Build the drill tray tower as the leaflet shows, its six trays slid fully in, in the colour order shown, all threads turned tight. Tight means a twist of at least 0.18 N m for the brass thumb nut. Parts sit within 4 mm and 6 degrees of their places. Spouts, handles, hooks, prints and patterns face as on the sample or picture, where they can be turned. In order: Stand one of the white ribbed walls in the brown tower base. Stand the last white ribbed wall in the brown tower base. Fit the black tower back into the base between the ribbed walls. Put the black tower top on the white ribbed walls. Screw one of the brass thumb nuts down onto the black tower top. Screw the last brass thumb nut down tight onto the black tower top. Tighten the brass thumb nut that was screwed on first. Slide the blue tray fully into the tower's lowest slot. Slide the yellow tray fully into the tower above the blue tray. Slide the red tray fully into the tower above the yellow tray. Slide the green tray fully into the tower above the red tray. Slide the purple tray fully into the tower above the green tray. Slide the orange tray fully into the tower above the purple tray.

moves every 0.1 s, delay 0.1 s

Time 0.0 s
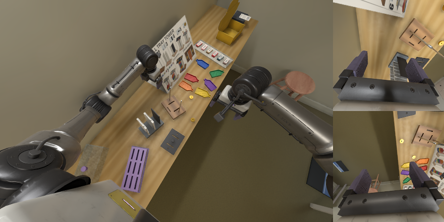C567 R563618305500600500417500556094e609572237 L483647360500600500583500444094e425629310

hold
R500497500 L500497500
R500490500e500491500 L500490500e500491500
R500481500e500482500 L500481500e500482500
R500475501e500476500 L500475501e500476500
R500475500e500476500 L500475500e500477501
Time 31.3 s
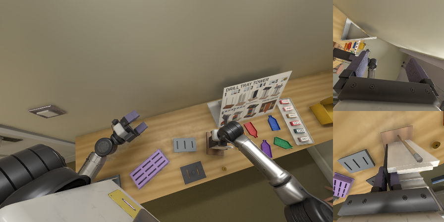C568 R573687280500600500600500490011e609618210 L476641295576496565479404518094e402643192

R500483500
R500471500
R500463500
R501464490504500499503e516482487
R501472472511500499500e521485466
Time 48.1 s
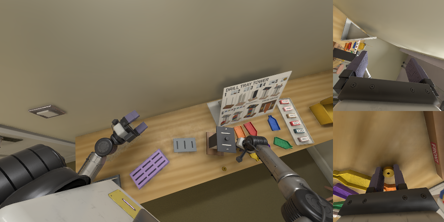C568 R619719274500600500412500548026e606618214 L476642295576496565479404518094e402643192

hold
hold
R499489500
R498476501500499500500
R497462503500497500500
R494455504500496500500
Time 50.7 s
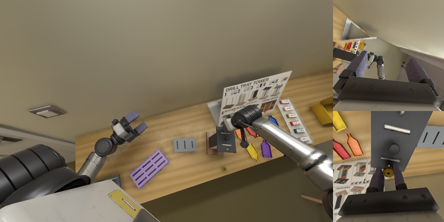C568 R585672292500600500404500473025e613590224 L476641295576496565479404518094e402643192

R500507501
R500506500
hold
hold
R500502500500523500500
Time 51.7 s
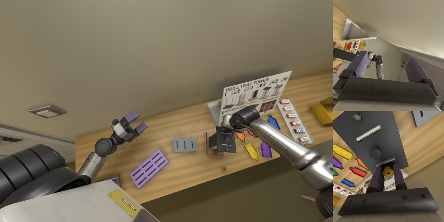C568 R585675292500600500414500552025e612594224 L476641295576496565479404518094e402643192

R500502500500559500500
R500502500500559500500
R500502500500559500500
R500502500500559500500
R500502500500559500500e499506498
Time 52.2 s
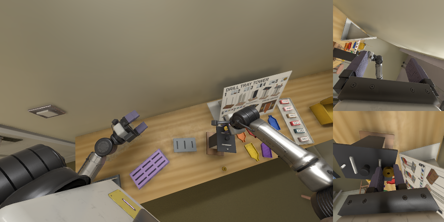C568 R585675292500600500502500600025e612598222 L476641295576496565479404518094e402643192

R500502500500559500500
R500502500500559500500
R500502500500559500500
R500502500500559500500
R500502500500559500500
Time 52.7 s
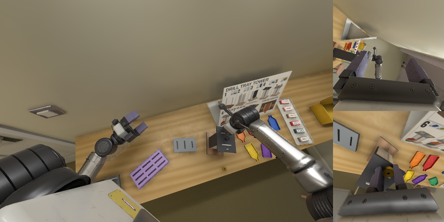C568 R585675292500600500587500549025e612601220 L476642295576496565479404518094e402643192

R500502500500559500500
R500502500500559500500e499506497
R500502500500559500500
R500502500500559500500
R500502500500559500500
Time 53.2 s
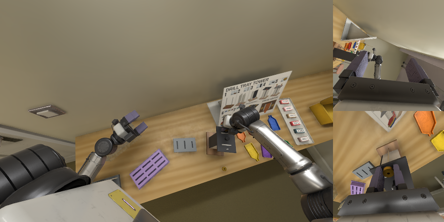C568 R585675292500600500586500449025e611605219 L476641295576496565479404518094e402643192

R500502500500559500500
R500502500500559500500
R501502500500559500500
R501502500500559500500
R501502500500558500500
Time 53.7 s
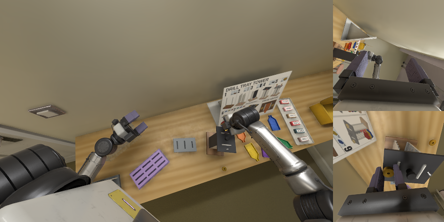C568 R585675292500600500500500400025e610611216 L476641295576496565479404518094e402643192

R500502500500559500500e496509498
R500502500500557500500
R501501500500544500500
R501500500500528500510
R501500500500514500509
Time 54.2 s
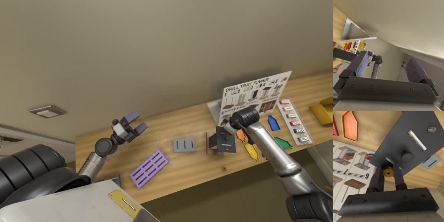C568 R585675292500600500422500438025e608615215 L476642295576496565479404518094e402643192

hold
hold
R500500500500496500500
R499500500500478500500
R500499500500458500500
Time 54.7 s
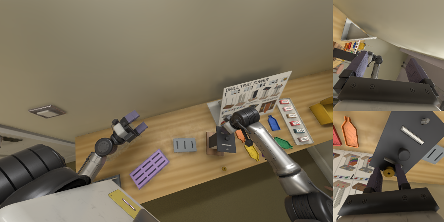C568 R585675292500600500420500440034e608614215 L476642295576496565479404518094e402643192

R500499500500447500500
R500499500500445500500
R499500500500444500500
R500500500500444500500
R500500500500445500500
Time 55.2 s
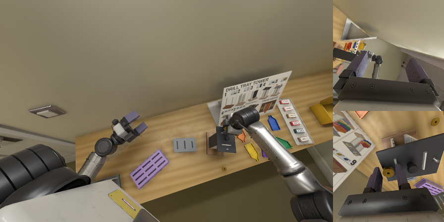C568 R585675292500600500502500400034e610610217 L476642295576496565479404518094e402643192

R500500500500445500500e504488505
R500500500500445500500
R500500500500444500500
R500500500500444500500
R500500500500445500500
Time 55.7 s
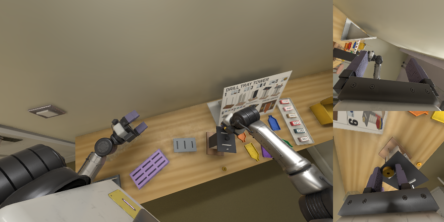C568 R585675292500600500585500447034e612604219 L476641295576496565479404518094e402643192

R500499500500445500500
R500500500500445500500
R500500500500444500500
R500500500500444500500
R500499500500444500500
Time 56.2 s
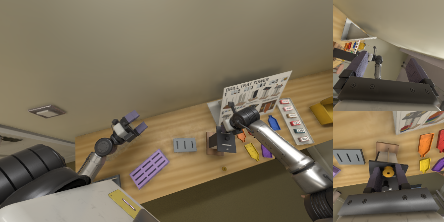C568 R585675292500600500591500542034e612600220 L476641295576496565479404518094e402643192

R500500500500445500500
R500500500500445500500e500490506
R500500500500445500500
R500500500500444500500
R500501500500444500500
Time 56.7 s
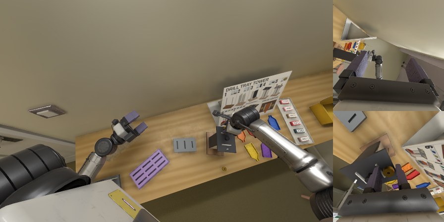C568 R585675292500600500514500599034e612596222 L476641295576496565479404518094e402643192

R500500500500445500500
R500500500500445500500
R500500500500445500500
R500500500500444500500
R500500500500444500500
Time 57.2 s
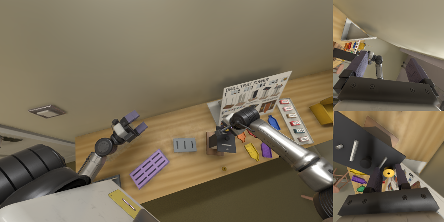C568 R585675292500600500425500566034e612594223 L476642295576496565479404518094e402643192

R500500500500445500500
R500500501500445500500
R500500500500448499500
R500500500500466499500
hold
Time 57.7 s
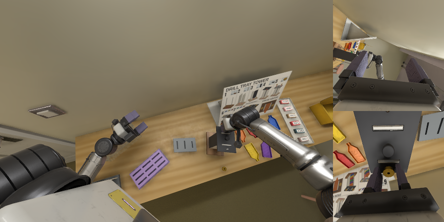C568 R585675292500600500403500477034e612592225 L476642295576496565479404518094e402643192

hold
R500500500500500500465
hold
hold
hold
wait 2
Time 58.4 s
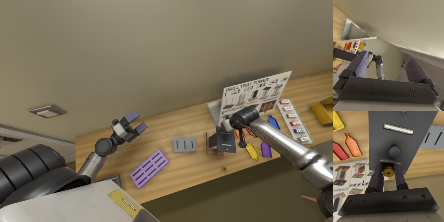C568 R585675292500600500404500472026e612592225 L476642295576496565479404518094e402643192

hold
hold
R500501500500522500508
R500501500500544500500e500501499
R500501500500555501500
R500501500500556501500
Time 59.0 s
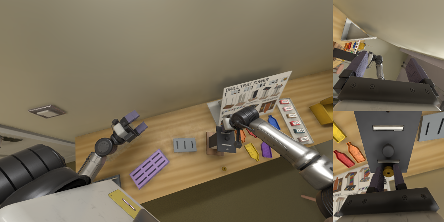C568 R585675292500600500401500512025e612593224 L476641295576496565479404518094e402643192

R500501500500556500500
R500501500500555500500
R500501500500555500500
R500501500500556500500
R500501500500556500500
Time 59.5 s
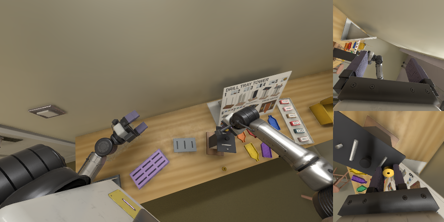C568 R585675292500600500456500590026e612596223 L476642295576496565479404518094e402643192

R500501500500556500500
R500501500500555500500e500504498
R500501500500555500500
R500501500500556500500
R500501500500556500500
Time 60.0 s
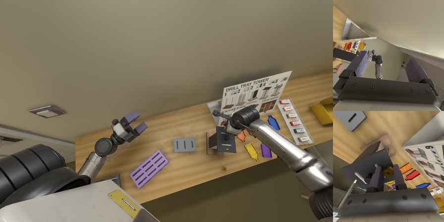C568 R585675292500600500551500586026e612599221 L476641295576496565479404518094e402643192

R500501500500556500500
R500501500500555500500
R500501500500555500500
R500501500500556500500
R500501500500556500500
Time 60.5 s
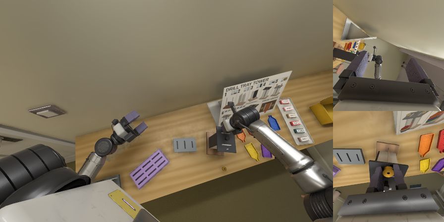C568 R585675292500600500600500504026e612603219 L476641295576496565479404518094e402643192

R500501500500556500500e499505498
R500501500500555500500
R501501500500555500500
R501501500500555500500
R501501500500556500500
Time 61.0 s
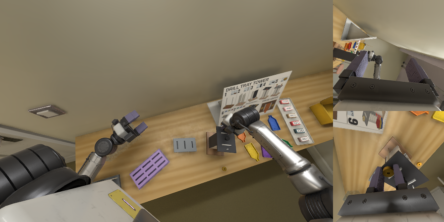C568 R585675292500600500558500419026e611607218 L476641295576496565479404518094e402643192

R501501500500556500500
R501501500500556500500
R501501500500556500500
R501501500500556500500
R501501500499555500500
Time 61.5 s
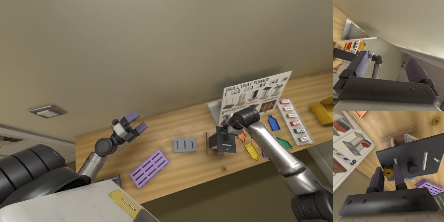C568 R585675292500600500462500407026e609612216 L476641295576496565479404518094e402643192

R501501500499551500510
R501501500500533499509
R501500500500514499500
hold
R500500500
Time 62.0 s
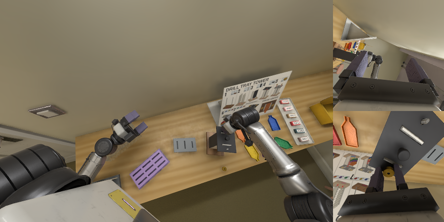C568 R585675292500600500417500445036e608615215 L476641295576496565479404518094e402643192

hold
R499500500500496500500
R500500500500477500500e503492502
R500499500500457500500
R501499500500447500500
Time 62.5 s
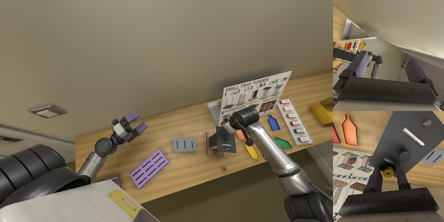C568 R585675292500600500430500428035e609613216 L476641295576496565479404518094e402643192

R500500500500445500500
R500500500500445500500
R500499500500444500500
R500500500500444500500
R499500500500445500500
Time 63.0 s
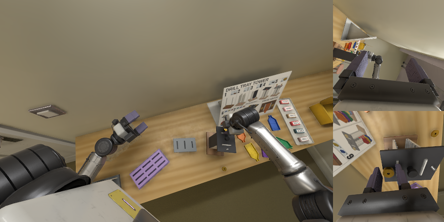C568 R585675292500600500522500402035e610608217 L476642295576496565479404518094e402643192

R500500500500445500500
R500499500500445500500
R500500500500444500500e503489505
R500500500500444500500
R500500501500445500500
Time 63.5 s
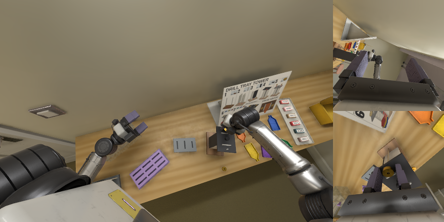C568 R585675292500600500594500465035e612603219 L476642295576496565479404518094e402643192

R500500500500445500500
R499500500500444500500
R500499500500444500500
R500500500500445500500
R500500500500445500500
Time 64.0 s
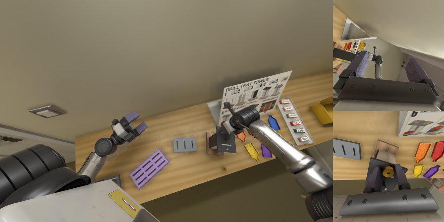C568 R585675292500600500580500560035e612600221 L476641295576496565479404518094e402643192

R500500500500444500500
R500500500500444500500
R500501500500445500500
R500500500500445500500e500491505
R501499500500445500500
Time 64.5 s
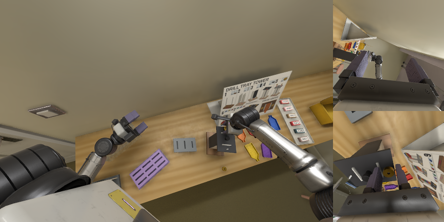C568 R585675292500600500494500600035e612596222 L476641295576496565479404518094e402643192

R501499500500444500500
R500500500500444500500
R500500500500445500500
R500500500500445500500
R500500500500445500500
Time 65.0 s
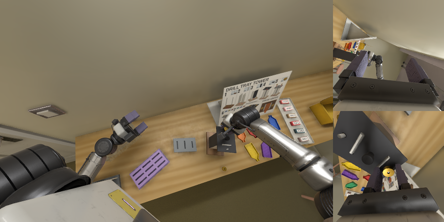C568 R585675292500600500413500550035e612593224 L476641295576496565479404518094e402643192

R499500500500444500500
R500500500500448500500
R500500500500466500500
hold
hold
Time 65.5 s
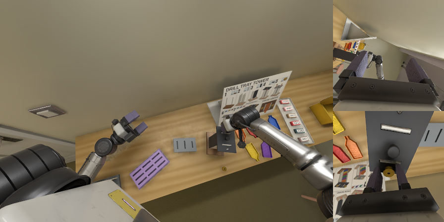C568 R585675292500600500404500473035e612592225 L476641295576496565479404518094e402643192

R500500500500500500497
R500501500
hold
R500501500500500500497
R500500500
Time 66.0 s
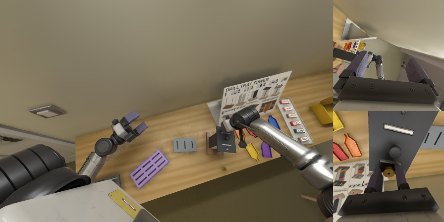C568 R585675292500600500404500472029e612592225 L476641295576496565479404518094e402643192

R500500500500500500497
hold
R500500500500500500497
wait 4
R500500500500523500500
R500500500500545500500e500500500
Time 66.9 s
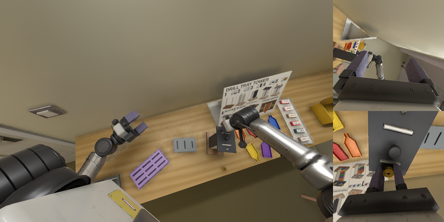C568 R585675292500600500401500483026e612592224 L476641295576496565479404518094e402643192

R500500500500555500500
R500500500500555500500
R500500500500555500500
R500500500500555500500
R500500500500556500500
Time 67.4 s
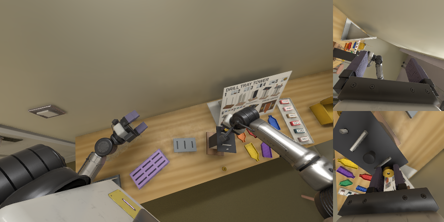C568 R585675292500600500431500573026e612594223 L476641295576496565479404518094e402643192

R500500500500556500500
R500500500500556500500
R500500500500555500500
R500500500500555500500
R500500500500556500500
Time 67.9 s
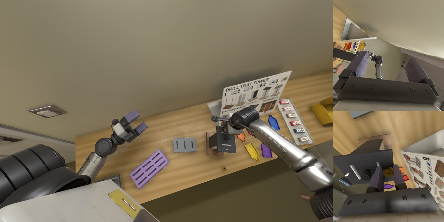C568 R585675292500600500523500597026e612598222 L476641295576496565479404518094e402643192

R500500500500556500500e500504497
R500500500500555500500
R500500500500555500500
R500500500500556500500
R500500500500556500500
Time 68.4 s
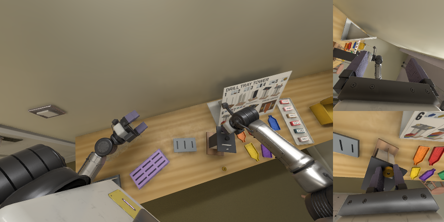C568 R585675292500600500594500533026e612601220 L476641295576496565479404518094e402643192

R500500500500556500500
R500500500500555500500
R500500500500555500500e499505497
R500500500501555500500
R500500500501556500500
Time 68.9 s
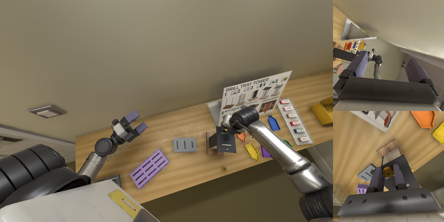C568 R585675292500600500579500439026e611605219 L476641295576496565479404518094e402643192

R500500500500556500500
R500500500500555500500
R500500500500556500500
R500500500500556500500
R500500500500555501500e498507497
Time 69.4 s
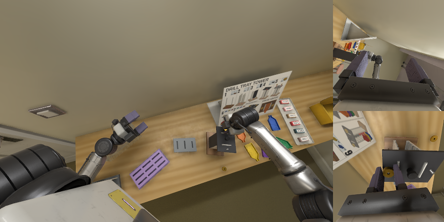C568 R585676292500600500491500400026e610611217 L476642295576496565479404518094e402643192

R500500500500555500500
R500500500500556500500
R500500500500552500509
R500500500500533500500
R500500500500513500500
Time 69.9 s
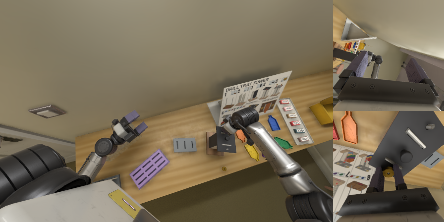C568 R585676292500600500418500442025e608615215 L476642295576496565479404518094e402643192

hold
hold
hold
R500500500500496500500
R500500500500478500500
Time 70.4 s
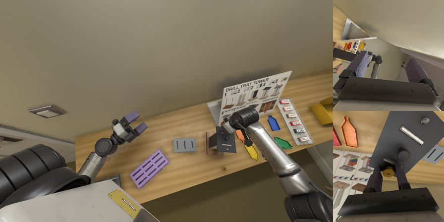C568 R585676292500600500418500443035e608615215 L476642295576496565479404518094e402643192

R501499500500458500500
R501499500500447500500
R500499500500445500500
R499500500500444500500
R500500500500444500500
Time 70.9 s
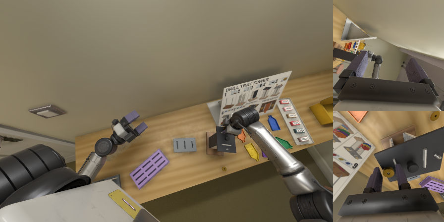C568 R585675292500600500492500400035e610610217 L476642295576496565479404518094e402643192

R500500500500445500500e504488504
R500499500500445500500
R500499500500444500500
R500500500500444500500
R500500500500445500500
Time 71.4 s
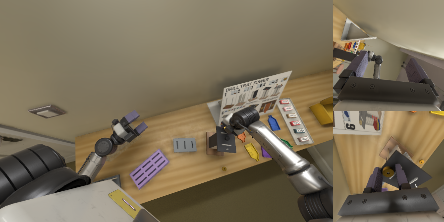C568 R585675292500600500579500439035e611605219 L476641295576496565479404518094e402643192

R500500500500445500500
R499500500500444500500
R500500500500444500500
R500500500500445500500
R500500500500445500500
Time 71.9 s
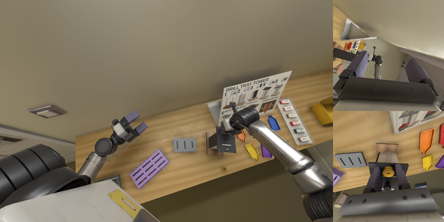C568 R585675292500600500594500533035e612601220 L476641295576496565479404518094e402643192

R500500501500445500500
R500500501500444500500e501490505
R500500500500444500500
R500499500500444500500
R500500499499445500500
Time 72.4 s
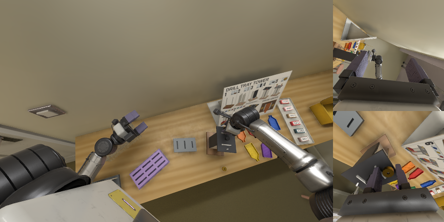C568 R585675292500600500523500597035e612597222 L476641295576496565479404518094e402643192

R500500500500445500500
R500500500500445500500
R500500500500445500500
R500500500500445500500
R501500500500444500500
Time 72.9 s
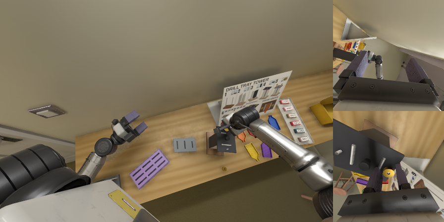C568 R585675292500600500432500573035e612594223 L476641295576496565479404518094e402643192

R500500500500444500500
R500500500500444500500
R500500500500445500500e499492505
R500500500500449500500
R500499501500467500500
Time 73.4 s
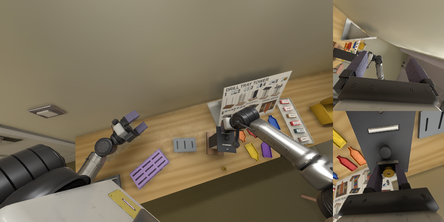C568 R585675292500600500401500484035e612591225 L476641295576496565479404518094e402643192

R500500500500486500500
R500500500
R500500500500500500497
hold
R500501500
hold
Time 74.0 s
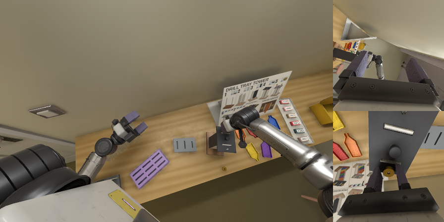C568 R585675292500600500404500472033e612591225 L476642295576496565479404518094e402643192

R500500500500500500497
R500500500
R500500500500500500497
hold
R500500500500501500497
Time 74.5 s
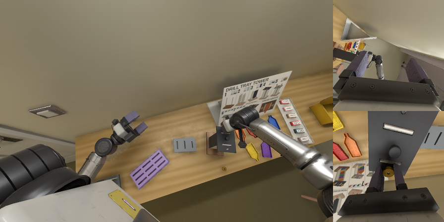C568 R585675292500600500404500472026e612591225 L476642295576496565479404518094e402643192

hold
hold
hold
R500500500500521500500
R500500500500542500500
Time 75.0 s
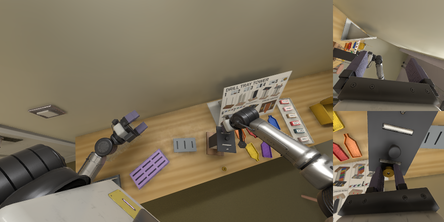C568 R585675292500600500402500483026e612592225 L476642295576496565479404518094e402643192

R500500500500553500500
R500500500500554500500
R500500500500554500500
R500500500500554500500
R500500500500554500500
